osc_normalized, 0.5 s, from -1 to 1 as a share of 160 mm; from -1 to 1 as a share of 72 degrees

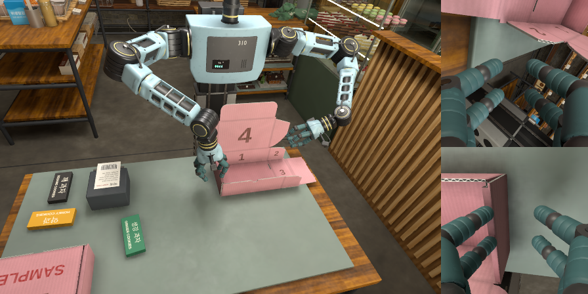R 480 -133 95, 1 15 -99, -1 -99 -15, 39, tips 19 -28 130, 19 27 131, -19 28 131, -19 -28 130. L 337 236 78, -9 -83 -56, 29 -55 78, 22, tips 19 19 131, 19 -20 131, -19 -20 131, -19 19 131. Base. Camera 1073 -290 776, -71 21 -67, 22 97 7

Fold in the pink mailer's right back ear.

[-0.001, 0.000, -0.005, 0.000, 0.000, 0.000, 0.28, -0.006, -0.001, 0.003, 0.000, 0.000, 0.000, 0.000, 0.000, 0.000, 0.000, 0.002, 0.007, -0.035, 0.036, -0.105, 0.053, -0.181, -0.064, 0.60, 0.000, 0.000, 0.000, 0.000, 0.000, 0.000, 0.000, 0.000, 0.000, 0.000, 0.000, 0.000, 0.000, 0.000, 0.000]
